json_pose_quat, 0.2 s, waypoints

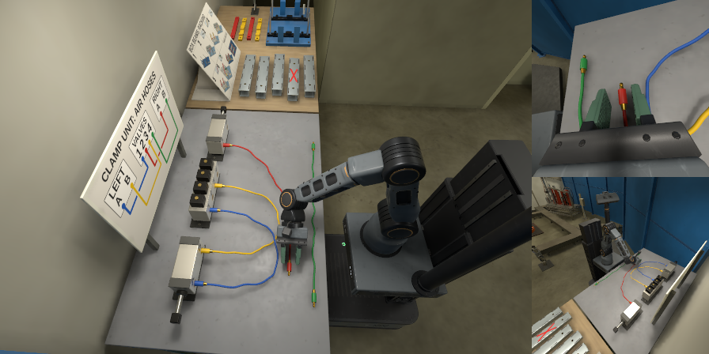R 416 144 37, 4 86 -51, 100 -5 0, 34. Base. Camera 467 439 924, 4 -57 -82, -100 -4 -2
{"arm": {"position": [0.416, 0.144, 0.037], "rotation": [0.342, -0.628, -0.599, -0.359], "gripper": 0.034}, "base": [0.000, 0.000, 0.000]}

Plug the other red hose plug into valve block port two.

{"arm": {"position": [0.417, 0.147, 0.031], "gripper": 0.024}}
